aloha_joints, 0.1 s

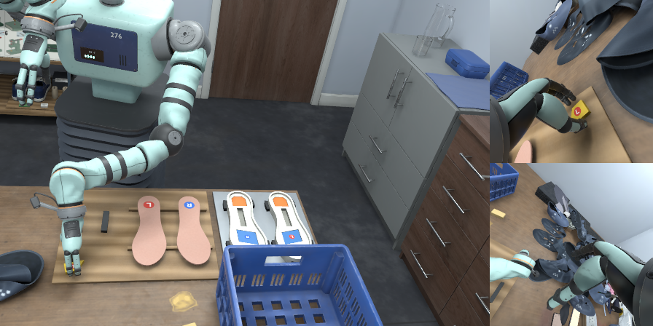R joints 136 47 -98 101 -111 84 -122, 496 -16 411, 0 0 -100, 100 0 0, 81, tips 13 -10 103, 18 89 104, 3 90 105. L joints 57 11 -40 61 34 -97 102, 622 87 28, 0 0 -100, -88 -47 0, 39, tips 13 -13 104, 18 -65 105, 3 -65 105. Torso joints 240. Base. Camera 1394 431 961, -81 2 -58, -9 98 16
[0.990, 0.200, -0.697, 1.073, 0.593, -1.691, 1.786, 0.49, 0.013, -0.013, 0.104, 0.018, -0.065, 0.105, 0.003, -0.065, 0.105, 2.376, 0.826, -1.709, 1.762, -1.942, 1.466, -2.128, 1.00, 0.013, -0.010, 0.103, 0.018, 0.089, 0.104, 0.003, 0.090, 0.105, 0.240, 0.000, 0.000, 0.000]

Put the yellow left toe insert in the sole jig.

[0.988, 0.196, -0.707, 1.053, 0.581, -1.664, 1.783, 0.49, 0.013, -0.013, 0.104, 0.018, -0.065, 0.105, 0.003, -0.065, 0.106, 2.376, 0.826, -1.709, 1.762, -1.942, 1.466, -2.128, 1.00, 0.013, -0.010, 0.103, 0.018, 0.089, 0.104, 0.003, 0.090, 0.105, 0.240, 0.000, 0.000, 0.000]
